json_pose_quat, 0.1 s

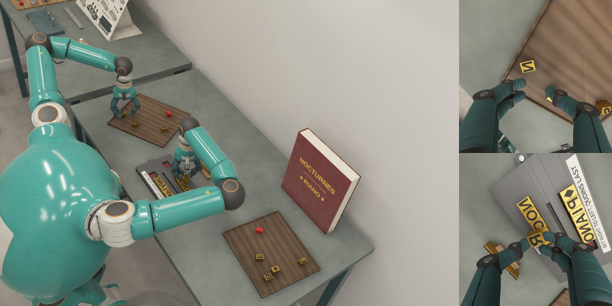R 438 -34 67, 1 -1 -100, -85 52 -1, 16, tips 0 -17 145, 12 19 147, -12 13 145. L 413 383 54, 0 0 -100, 87 -50 0, 30, tips 0 24 145, 12 -23 146, -12 -23 146. Base. Camera -229 -929 1336, 49 51 -71, 79 -59 12
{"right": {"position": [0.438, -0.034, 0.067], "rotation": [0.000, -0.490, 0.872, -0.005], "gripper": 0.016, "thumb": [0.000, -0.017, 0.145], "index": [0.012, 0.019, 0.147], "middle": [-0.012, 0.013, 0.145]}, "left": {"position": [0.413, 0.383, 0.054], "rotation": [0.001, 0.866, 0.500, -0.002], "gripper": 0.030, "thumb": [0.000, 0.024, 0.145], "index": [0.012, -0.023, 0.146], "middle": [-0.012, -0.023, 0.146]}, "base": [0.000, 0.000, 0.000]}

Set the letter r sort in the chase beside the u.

{"right": {"position": [0.427, 0.008, 0.067], "rotation": [0.001, -0.553, 0.833, -0.005], "gripper": 0.001, "thumb": [0.000, -0.011, 0.143], "index": [0.012, 0.009, 0.144]}, "left": {"position": [0.417, 0.416, 0.052], "rotation": [-0.003, 0.870, 0.493, -0.001], "gripper": 0.031, "thumb": [0.000, 0.025, 0.145]}}
